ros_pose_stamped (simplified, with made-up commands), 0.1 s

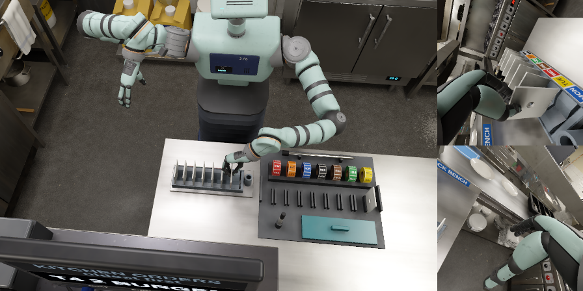R 397 -301 363, 0 0 -100, 92 -39 0, 81, tips 13 -10 103, 18 89 104, 3 90 105. L 528 17 113, 33 -9 -94, -1 100 -10, 0, tips 13 -32 104, 20 -44 106, 6 -45 105. Base. Camera 1071 10 1249, -50 -4 -87, -8 100 0
right_pose: {position: {x: 0.3965, y: -0.3006, z: 0.3626}, orientation: {x: -0.832, y: -0.554, z: 0.001, w: 0.001}}
right_gripper: {position: 0.0806}
right_thumb: {thumb_x: 0.0126, thumb_y: -0.0104, thumb_z: 0.1033}
right_index: {index_x: 0.0178, index_y: 0.0890, index_z: 0.1043}
right_middle: {middle_x: 0.0034, middle_y: 0.0896, middle_z: 0.1053}
left_pose: {position: {x: 0.5284, y: 0.0167, z: 0.1132}, orientation: {x: -0.012, y: 0.984, z: -0.048, w: 0.168}}
left_gripper: {position: 0.0000}
left_thumb: {thumb_x: 0.0130, thumb_y: -0.0321, thumb_z: 0.1036}
left_index: {index_x: 0.0198, index_y: -0.0439, index_z: 0.1057}
left_middle: {middle_x: 0.0059, middle_y: -0.0447, middle_z: 0.1046}
base: {forward: 0.0000, left: 0.0000, turn_left: 0.000}

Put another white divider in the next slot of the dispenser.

left_pose: {position: {x: 0.5259, y: 0.0169, z: 0.1108}, orientation: {x: -0.011, y: 0.982, z: -0.048, w: 0.183}}
left_gripper: {position: 0.0001}
left_thumb: {thumb_x: 0.0148, thumb_y: -0.0422, thumb_z: 0.0999}
left_index: {index_x: 0.0182, index_y: -0.0375, index_z: 0.1033}
left_middle: {middle_x: 0.0053, middle_y: -0.0405, middle_z: 0.1025}
base: {forward: 0.0000, left: 0.0001, turn_left: 0.000}
